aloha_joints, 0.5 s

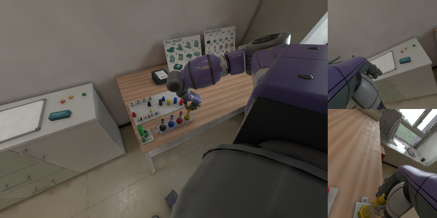R joints 96 78 -109 112 68 -100 169, 286 -449 103, 0 0 -100, -65 -76 0, 15, tips 14 31 124, 25 60 125, 6 62 125, -11 43 56. L joints 96 60 -38 117 73 -106 44, 446 264 445, 0 0 -100, -100 0 0, 96, tips 15 12 123, 21 -106 124, 4 -106 125, -13 -107 122. Torso joints 496. Base. Head -45 50. Camera 103 -55 577, 45 -45 -77, -71 -71 0
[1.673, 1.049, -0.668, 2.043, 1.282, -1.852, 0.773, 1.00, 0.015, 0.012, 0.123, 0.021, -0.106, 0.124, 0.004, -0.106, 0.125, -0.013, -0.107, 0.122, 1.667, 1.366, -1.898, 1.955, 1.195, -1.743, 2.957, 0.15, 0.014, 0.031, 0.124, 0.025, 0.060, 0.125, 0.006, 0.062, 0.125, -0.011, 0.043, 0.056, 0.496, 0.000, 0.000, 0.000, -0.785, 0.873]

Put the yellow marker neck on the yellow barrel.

[1.673, 1.050, -0.668, 2.043, 1.282, -1.852, 0.773, 1.00, 0.015, 0.012, 0.123, 0.021, -0.106, 0.124, 0.004, -0.106, 0.125, -0.013, -0.107, 0.122, 1.665, 1.373, -1.900, 1.977, 1.163, -1.740, 2.926, 0.17, 0.014, 0.030, 0.124, 0.025, 0.062, 0.125, 0.006, 0.062, 0.125, -0.010, 0.043, 0.056, 0.496, 0.000, 0.000, 0.000, -0.785, 0.873]
